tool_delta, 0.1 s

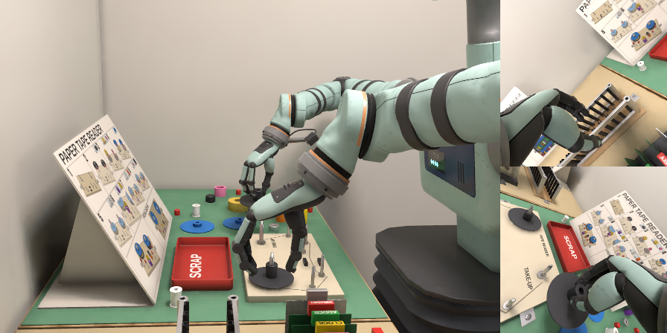R 29 325 1059, 0 100 0, -83 1 -56, 15, tips 12 25 105, 18 53 106, 4 52 105. L 35 264 557, 0 100 0, 100 0 8, 35, tips 12 -15 105, 18 -63 105, 4 -63 105. Base. Camera 438, 1 25 97, 100 -3 0

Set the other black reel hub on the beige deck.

R541520502499501476486t501513496i500491497m500496498 L500500500500500500499t500500500i500500500m500500500 B500500500
